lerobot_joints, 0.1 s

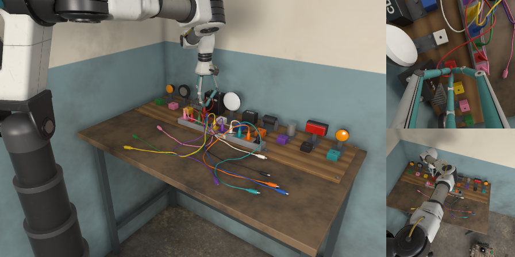R joints 79 39 -104 62 92 -67 -78, 675 -382 83, 0 0 -100, -21 98 0, 2, tips 0 -7 199, 6 4 200, -6 4 199. Torso joints 495. Base. Camera -589 -516 608, 88 13 -46, 14 -99 -1
{"j1.pos": 78.6, "j2.pos": 38.8, "j3.pos": -104.0, "j4.pos": 61.7, "j5.pos": 91.9, "j6.pos": -67.1, "j7.pos": -78.4, "grip.pos": 1, "thumb_x.pos": 0.0, "thumb_y.pos": -7.0, "thumb_z.pos": 199.2, "index_x.pos": 6.1, "index_y.pos": 4.2, "index_z.pos": 199.5, "middle_x.pos": -6.4, "middle_y.pos": 3.6, "middle_z.pos": 199.1, "t1.pos": 495.4, "forward.pos": 0.0, "left.pos": 0.0, "turn_left.pos": 0.0}

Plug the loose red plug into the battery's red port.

{"j1.pos": 77.7, "j2.pos": 38.3, "j3.pos": -103.9, "j4.pos": 60.7, "j5.pos": 91.9, "j6.pos": -66.6, "j7.pos": -78.9, "grip.pos": 0, "thumb_x.pos": 0.0, "thumb_y.pos": -1.5, "thumb_z.pos": 197.2, "index_x.pos": -1.8, "index_y.pos": -0.9, "index_z.pos": 196.5, "middle_x.pos": -0.3, "middle_y.pos": 0.6, "middle_z.pos": 197.0, "t1.pos": 495.3, "forward.pos": 0.0, "left.pos": 0.0, "turn_left.pos": 0.0}
